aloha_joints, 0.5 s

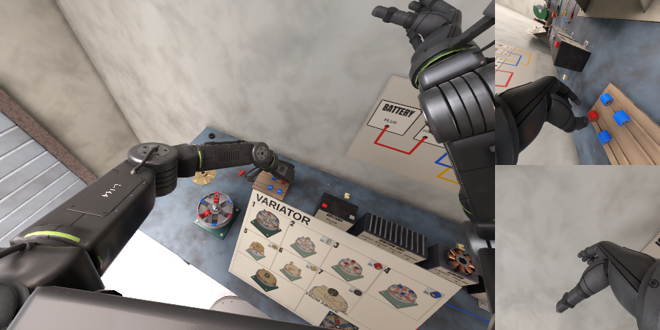R joints 50 42 -24 135 5 -74 140, 540 -184 587, 77 61 17, 61 -79 4, 81, tips 13 -10 103, 18 89 104, 3 90 105, -11 90 102, -24 88 86. L joints 67 10 -99 59 112 -32 -90, 558 -79 61, 40 -15 -91, 35 94 0, 15, tips 12 -20 104, 13 -58 106, 5 -37 62, -8 -33 55, -18 -32 50. Torso joints 860. Base. Camera 130 7 673, 62 8 -78, 12 -99 0
[1.167, 0.173, -1.729, 1.038, 1.951, -0.565, -1.564, 0.18, 0.012, -0.020, 0.104, 0.013, -0.058, 0.106, 0.005, -0.037, 0.062, -0.008, -0.033, 0.055, -0.018, -0.032, 0.050, 0.867, 0.725, -0.425, 2.358, 0.088, -1.286, 2.440, 1.00, 0.013, -0.010, 0.103, 0.018, 0.089, 0.104, 0.003, 0.090, 0.105, -0.011, 0.090, 0.102, -0.024, 0.088, 0.086, 0.860, 0.000, 0.000, 0.000]

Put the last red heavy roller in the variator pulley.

[1.157, 0.167, -1.721, 1.021, 1.952, -0.568, -1.580, 0.18, 0.012, -0.020, 0.104, 0.012, -0.058, 0.106, 0.005, -0.037, 0.061, -0.008, -0.033, 0.054, -0.018, -0.033, 0.049, 0.866, 0.725, -0.425, 2.357, 0.088, -1.284, 2.440, 1.00, 0.013, -0.010, 0.103, 0.018, 0.089, 0.104, 0.003, 0.090, 0.105, -0.011, 0.090, 0.102, -0.024, 0.088, 0.086, 0.860, 0.000, 0.000, 0.000]
